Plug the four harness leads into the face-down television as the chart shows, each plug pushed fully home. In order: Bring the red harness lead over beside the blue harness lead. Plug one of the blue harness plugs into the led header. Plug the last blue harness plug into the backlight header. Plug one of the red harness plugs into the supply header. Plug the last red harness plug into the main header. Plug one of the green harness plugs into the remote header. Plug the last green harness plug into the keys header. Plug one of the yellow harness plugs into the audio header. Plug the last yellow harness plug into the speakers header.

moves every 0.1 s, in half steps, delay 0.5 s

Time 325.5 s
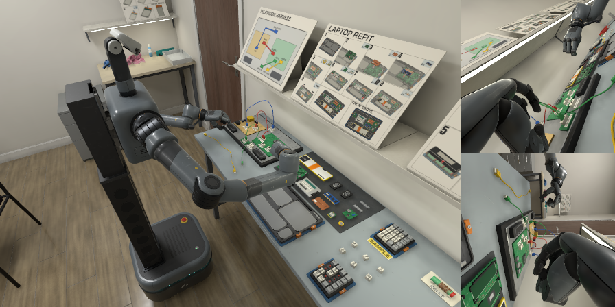C539 R544691486548564560435481573000t513547605i524546607m506544575r487540567e468651394 L479694552563577500425562523010t517472608i526436609m506456574r487460567e346682583

L530508464481498531500
L532508463481498531500
R500500500 L533510461481496531500
L533512461481492529500
L534516459482488528500
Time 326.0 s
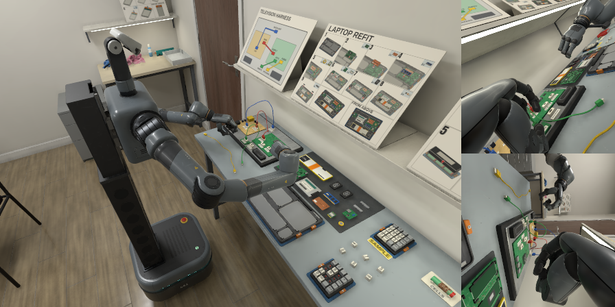C539 R544691486548564560435481573000t513547605i524546607m506544575r487540567e468651394 L485696539540590482410542510010t517472608i526436609m506456574r487460567e364682588

L532524456480486527500
L523534457479484522500
L514540460481482519500
L504534470487484512500
L500524481493488508500
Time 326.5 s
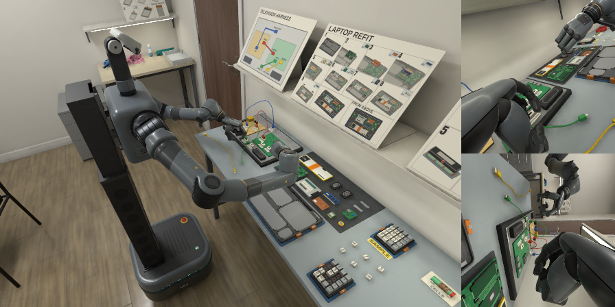C539 R544692486548564560435481573000t513547605i524546607m506544575r487540567e468651394 L493699527514593466401515500010t517472608i526436609m506456574r487460567e384682585

L498512493
L498504499497498501500
L500500500
hold
hold
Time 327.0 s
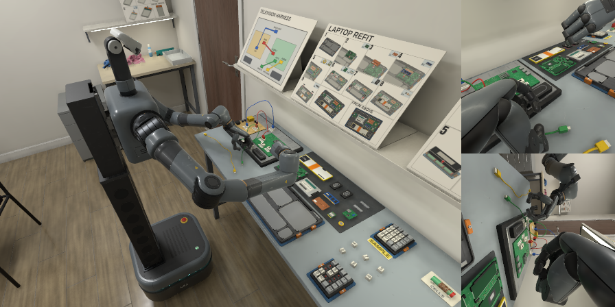C539 R544692486548564560435481573000t513547605i524546607m506544575r487540567e468651394 L498708516501587451401493485010t517472608i526436609m506456574r487460567e393686575

hold
hold
hold
hold
hold
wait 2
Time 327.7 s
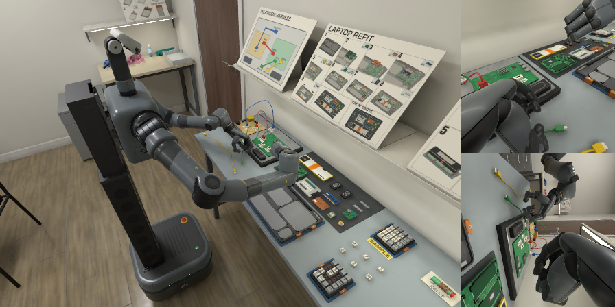C539 R544692486548564560435481573000t513547605i524546607m506544575r487540567e468651394 L498709515501586449402490482010t517472608i526436609m506456574r487460567e393686573

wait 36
L498508487506500500500t500499500
L495516473513500498500i500501500
L493526459518500498500
L491534452522500499500
L495534466515500499500
L497530484506500500500
L497522497
L499514502
L500508500
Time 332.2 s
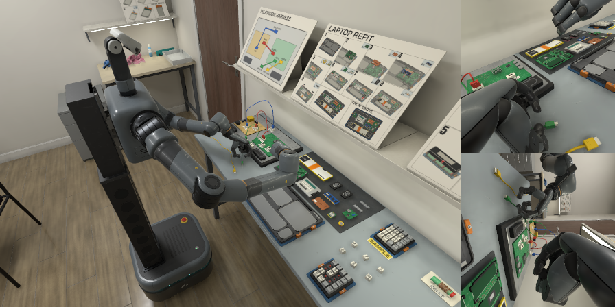C539 R544692486548564560435481573000t513547605i524546607m506544575r487540567e468651394 L497714508501591458402493482008t518471608i525436609m506456574r487460567e394687570

hold
hold
hold
hold
hold
